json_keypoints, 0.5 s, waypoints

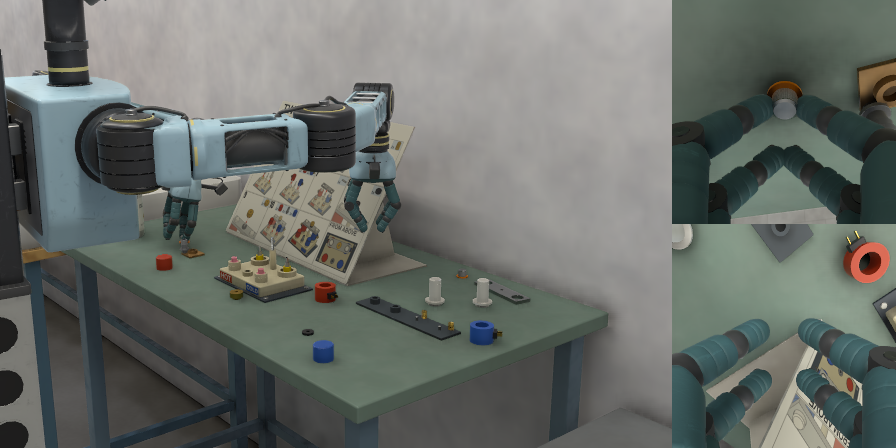R 562 -73 907, -1 0 -100, -87 49 1, 16, tips 19 -16 131, 19 16 131, -19 16 131, -19 -16 131. L 351 379 804, -24 4 -97, -17 -99 0, 11, tips 19 14 131, 19 -13 131, -19 -6 130, -19 6 130. Base. Camera -313 -1437 1354, 49 83 -27, 86 -51 -1
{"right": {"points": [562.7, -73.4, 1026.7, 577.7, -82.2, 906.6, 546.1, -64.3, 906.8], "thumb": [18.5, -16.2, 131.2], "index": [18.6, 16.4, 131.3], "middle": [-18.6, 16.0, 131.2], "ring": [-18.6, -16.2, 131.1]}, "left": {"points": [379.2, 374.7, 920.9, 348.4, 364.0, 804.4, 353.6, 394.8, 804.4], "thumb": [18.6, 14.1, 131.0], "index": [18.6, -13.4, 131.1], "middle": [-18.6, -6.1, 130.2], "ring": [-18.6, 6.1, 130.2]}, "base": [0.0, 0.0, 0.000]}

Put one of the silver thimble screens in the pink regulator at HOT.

{"right": {"points": [562.8, -73.4, 1026.7, 577.6, -82.1, 906.6, 546.4, -64.4, 906.8], "thumb": [18.5, -16.0, 131.2], "index": [18.6, 16.5, 131.0], "middle": [-18.6, 16.1, 131.1], "ring": [-18.6, -16.3, 131.0]}, "left": {"points": [379.0, 373.3, 950.7, 349.0, 368.2, 834.2, 352.3, 387.9, 834.2], "thumb": [18.6, 8.5, 129.2], "index": [18.6, -4.6, 127.6], "middle": [-18.6, -0.2, 127.5], "ring": [-18.6, 0.2, 127.4]}, "base": [0.1, -0.1, 0.000]}
